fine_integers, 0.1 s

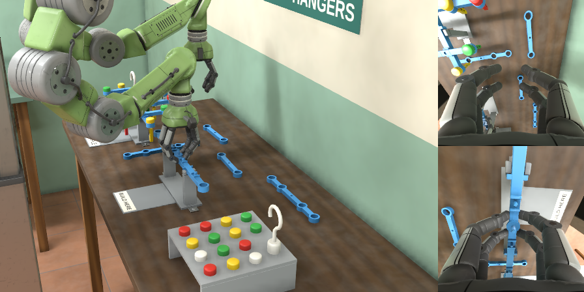R 341 -16 930, -4 -1 -100, -99 -10 4, 8, tips 18 -7 144, 18 17 145, -18 14 145, -18 -10 145. L 497 254 1021, 0 0 -100, 99 -15 0, 32, tips 18 24 146, 18 -24 146, -18 -24 146, -18 24 146. Base. Camera -82 -1333 1584, 34 84 -41, 93 -38 0
34144,-1635,92962,23007,-20887,-394,837,1839,-689,14431,1842,1748,14529,-1842,1421,14520,-1842,-1025,14475,49715,25353,102114,23864,20412,-47,3203,1842,2419,14638,1842,-2384,14626,-1842,-2384,14626,-1842,2383,14624,0,0,0

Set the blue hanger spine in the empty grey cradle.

34107,-1592,92737,23025,-20879,-377,0,1841,-148,14136,1842,742,14182,-1842,421,14122,-1842,-128,14077,49390,25273,101004,20191,24099,-7,3213,1842,2404,14635,1842,-2418,14635,-1842,-2417,14635,-1842,2415,14632,3,4,1
